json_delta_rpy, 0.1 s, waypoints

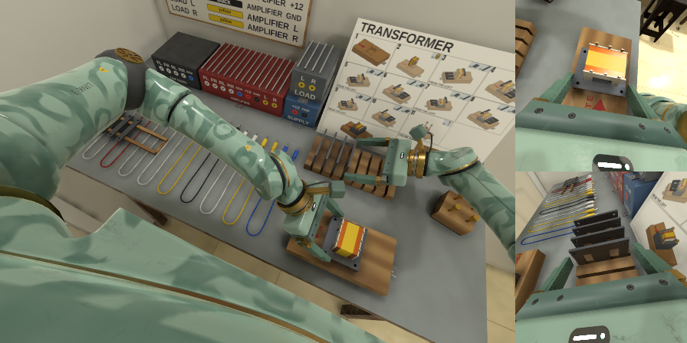R 554 -54 48, -1 91 -42, 100 1 0, 110. L 328 -52 61, 0 -71 -71, -100 0 0, 95. Base. Head 25 60. Camera 128 29 575, 46 22 -86, 43 -90 0

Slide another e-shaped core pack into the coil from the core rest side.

{"right": {"rotation": {"roll": -0.3, "pitch": 0.4, "yaw": -0.1}, "grip": 0.77}, "left": {"position": {"x": -0.1, "y": 0.6, "z": 0.5}, "rotation": {"roll": 0.0, "pitch": -0.1, "yaw": 0.5}, "grip": 0.77}, "base": {"forward": 0.0, "left": 0.5, "turn_left": 0.0}, "head": {"pan": 0.1, "tilt": -0.1}}
